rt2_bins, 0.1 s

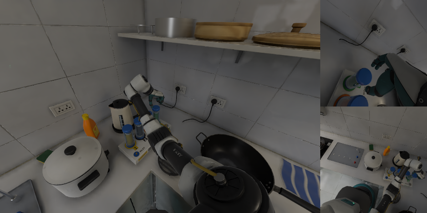R 532 -504 1033, -3 -6 -100, -8 -99 6, 58, tips 13 10 124, 24 84 125, 6 83 125, -10 41 61, -22 40 55. Base. Head -45 34. Camera 73 -67 1465, 56 -59 -58, -71 -71 2

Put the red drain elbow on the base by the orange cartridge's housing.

0 127 129 130 126 132 148 102 129 128 128 128 128 128 128 128 128 128 128 129 128 128 128 128 128 128 128 128
